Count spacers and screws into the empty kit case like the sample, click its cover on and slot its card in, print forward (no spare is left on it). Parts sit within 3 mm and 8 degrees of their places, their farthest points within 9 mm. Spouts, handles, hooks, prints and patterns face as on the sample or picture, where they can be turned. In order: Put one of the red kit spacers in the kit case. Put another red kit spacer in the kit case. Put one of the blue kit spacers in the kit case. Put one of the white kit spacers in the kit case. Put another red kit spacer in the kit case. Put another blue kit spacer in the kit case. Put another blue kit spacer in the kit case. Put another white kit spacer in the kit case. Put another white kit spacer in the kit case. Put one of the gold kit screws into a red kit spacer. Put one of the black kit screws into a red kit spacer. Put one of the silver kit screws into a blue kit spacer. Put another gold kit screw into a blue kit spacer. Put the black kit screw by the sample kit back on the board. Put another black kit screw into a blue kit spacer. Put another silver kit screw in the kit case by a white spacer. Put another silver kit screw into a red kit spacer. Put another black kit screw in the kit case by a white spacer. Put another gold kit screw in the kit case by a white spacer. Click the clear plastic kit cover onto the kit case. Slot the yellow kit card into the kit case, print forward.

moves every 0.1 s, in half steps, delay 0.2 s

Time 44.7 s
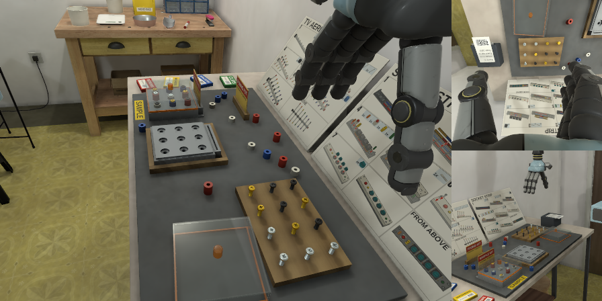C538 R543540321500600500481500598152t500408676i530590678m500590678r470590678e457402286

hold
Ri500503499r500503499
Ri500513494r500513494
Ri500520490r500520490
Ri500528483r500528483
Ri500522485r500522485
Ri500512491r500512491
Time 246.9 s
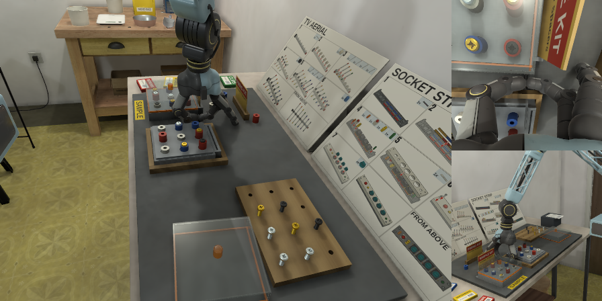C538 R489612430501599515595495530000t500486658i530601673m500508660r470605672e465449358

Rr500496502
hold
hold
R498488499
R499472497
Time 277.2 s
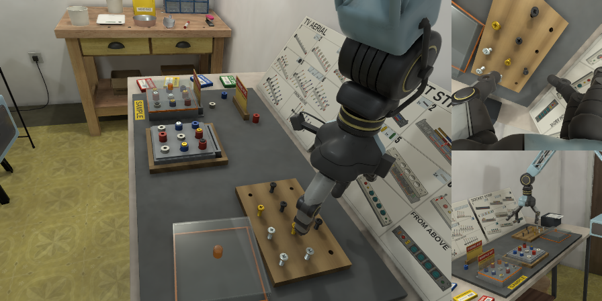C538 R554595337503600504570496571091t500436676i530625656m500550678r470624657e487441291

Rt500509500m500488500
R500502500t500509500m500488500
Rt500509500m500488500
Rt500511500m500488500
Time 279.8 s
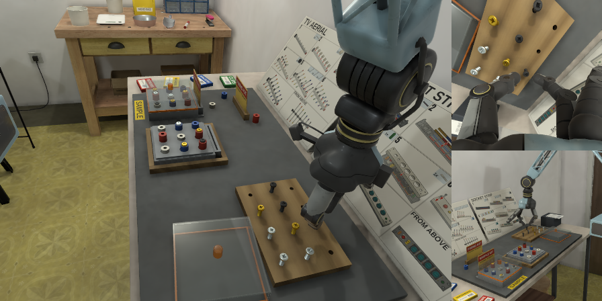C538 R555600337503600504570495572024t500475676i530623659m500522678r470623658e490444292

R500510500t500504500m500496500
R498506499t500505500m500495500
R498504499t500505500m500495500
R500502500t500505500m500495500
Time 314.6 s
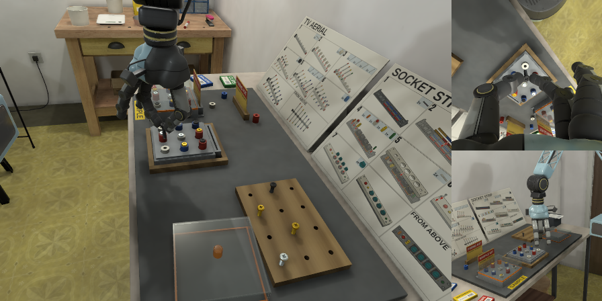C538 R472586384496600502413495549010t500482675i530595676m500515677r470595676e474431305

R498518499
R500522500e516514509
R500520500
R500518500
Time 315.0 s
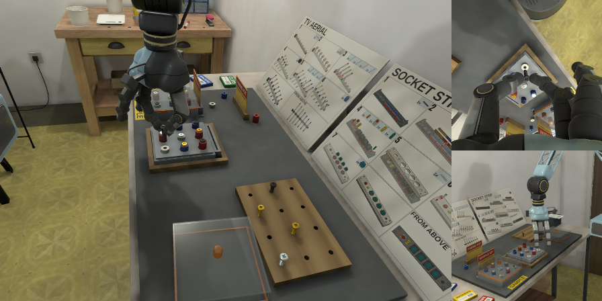C538 R472589384496600502413495549010t500482675i530595676m500515677r470595676e476433306

R499516502
R500512500
R501508498
R498506499
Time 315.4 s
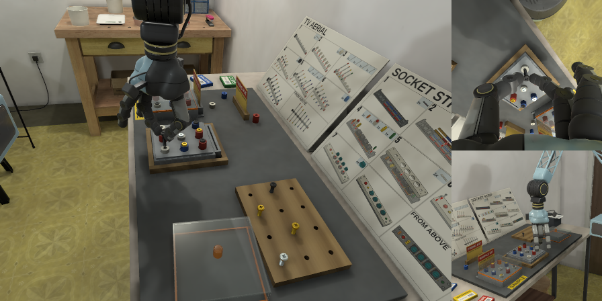C538 R472593385496600502413495549010t500482675i530595676m500515677r470595676e478435308

R500504500
R500502500
hold
hold
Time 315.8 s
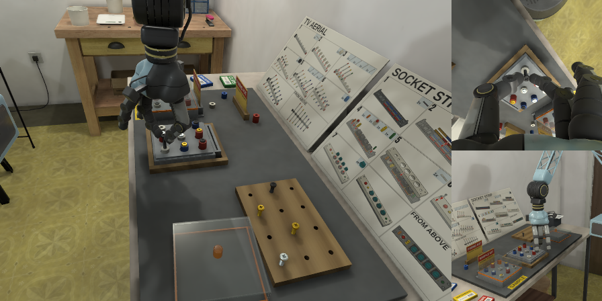C538 R472594385496600502413495549010t500482675i530595676m500515677r470595676e478435309

hold
R501508498
R502516497
R501520498
R500520500t500505498m500492497
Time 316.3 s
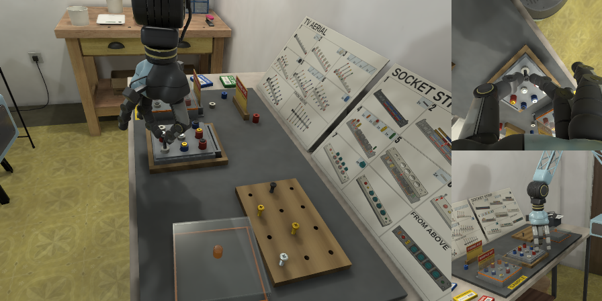C538 R472595384496600502413495549010t500482675i530595676m500515677r470595676e479436310

R500518500t500502499m500497499
R500516500t500499500m500501500
R500512500
R500508500t500499500m500501500
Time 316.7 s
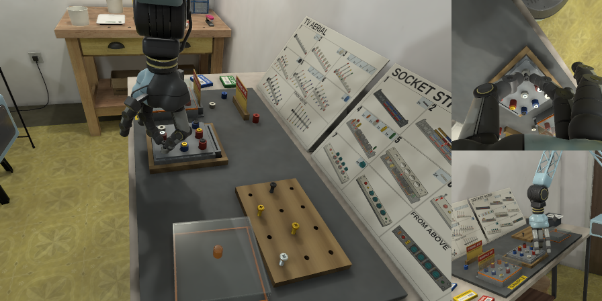C538 R472599384496600502413495549011t500482675i530595676m500515678r470595676e481438313

Rt500499500
Rt500497500m500503500
Rt500496500m500504500
Ri500507497m500504500r500507497
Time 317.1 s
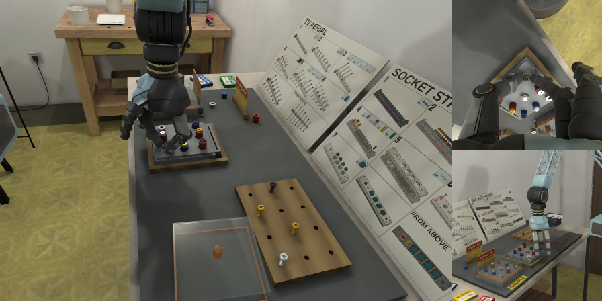C538 R472601384496600502413495549014t500480675i530595676m500517678r470595676e481439314

Ri500517491m500503500r500517491
R501494498t500498500i500517490m500502500r500517490
R501480498i500514491r500514491
R513472489i500511492r500511492
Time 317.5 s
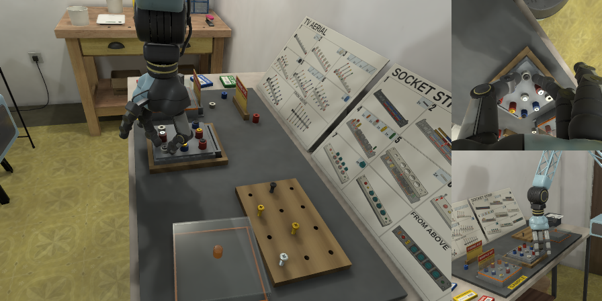C538 R472601384496600502413495549021t500477675i530606671m500521678r470606671e481438313

R538474471i500511491r500511491
R562482452r500508493
R578490441i500505496
R582494437i500505496r500505496
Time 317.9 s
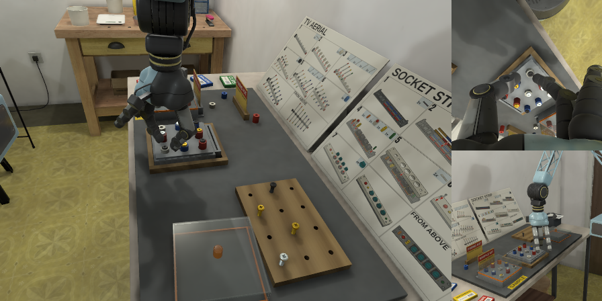C538 R478595380496600502413495549023t500476675i530620661m500522678r470620661e480436303

R582498437
R584498438
R584500438e517518434
R581502438i500502498
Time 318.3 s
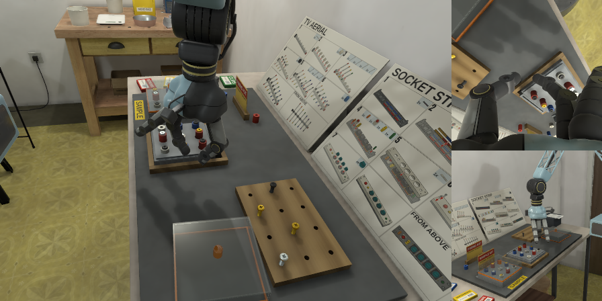C538 R496594367496600503413495549023t500476675i530623658m500522678r470624658e484438288

R579502439
R572502447
R562502452
R552504461
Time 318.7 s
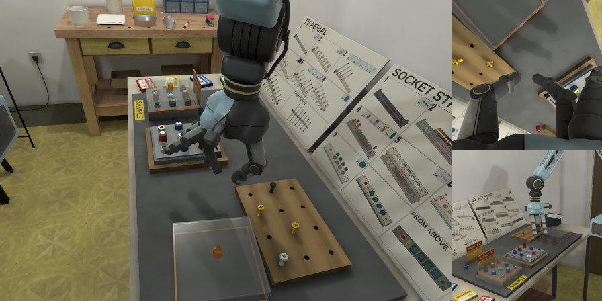C538 R513594353495600503413495549023t500476676i530623659m500522678r470625657e487442275

R540506470
R532506477
R522506482
R514506487
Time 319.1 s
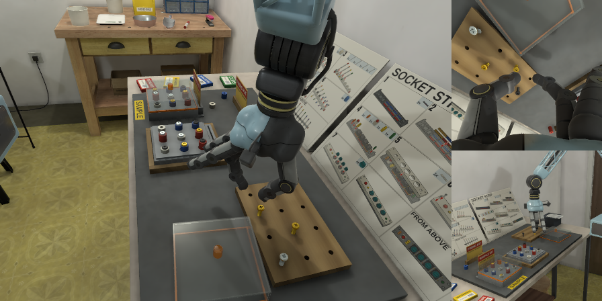C538 R524595345495600503413495549023t500476676i530623659m500522678r470625657e489445270

R508506493
R504504498
R500502500
hold
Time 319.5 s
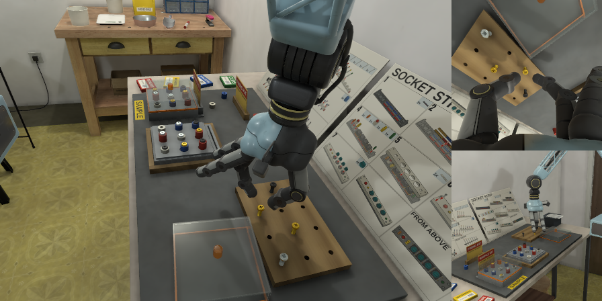C538 R527597343496600502413495549023t500476676i530623659m500522678r470625657e490446269

hold
R500508500
R500516500
R500522500
